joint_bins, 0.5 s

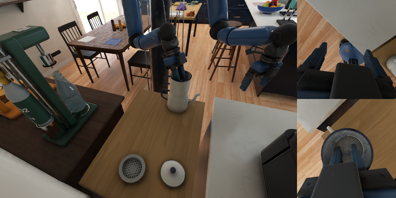R joints -21 -5 123 1 -90 -3, 460 -66 180, 44 18 -88, 40 -92 1, 25. L joints 4 24 85 0 -110 -4, 573 249 157, 0 0 -100, 0 -100 0, 94. Torso joints 840. Base. Camera 943 -310 582, -70 11 -70, 22 97 -7

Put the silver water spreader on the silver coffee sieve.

138 144 151 132 92 124 69 128 128 128 128 128 128 255 128 128 128 128
